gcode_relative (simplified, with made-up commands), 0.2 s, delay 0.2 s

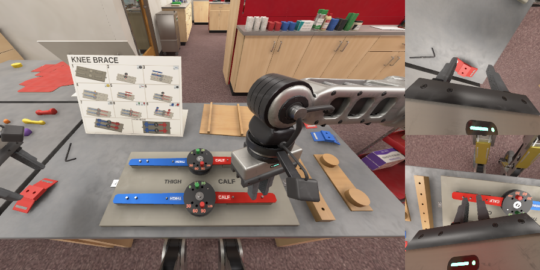R 234 -123 122, -21 -11 -97, -33 94 -4, 19. L 263 430 111, 0 0 -100, -99 -14 0, 68. Base. Head 0 47. Camera 120 0 426, 68 0 -73, 0 -100 0

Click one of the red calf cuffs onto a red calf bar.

T1 G91 G1 X5.3 Y-50.6 Z6.5 A-0.3 B-3.7 C-13.5 S18.5
T2 G91 G1 X1.2 Y23.7 Z-1.7 A0.1 B0.0 C22.4 S67.8
